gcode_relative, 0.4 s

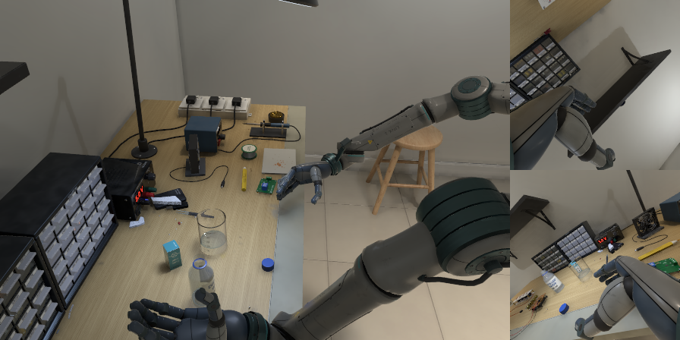R 657 44 85, -20 93 -32, 98 21 0, 80, tips 15 0 122, 21 94 122, 4 95 123, -12 96 120, -28 95 102. L 564 606 305, 26 26 93, -69 -62 37, 81, tips 15 0 122, 21 -95 121, 4 -96 123, -12 -96 120, -28 -96 102. Camera 287 832 760, 44 -70 -57, -85 -53 0

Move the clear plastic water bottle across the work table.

T1 G91 G1 X0.0 Y0.0 Z0.0 A0.0 B0.0 C0.0 S80.1
T2 G91 G1 X7.1 Y-3.1 Z0.0 A13.2 B9.4 C-2.5 S81.6
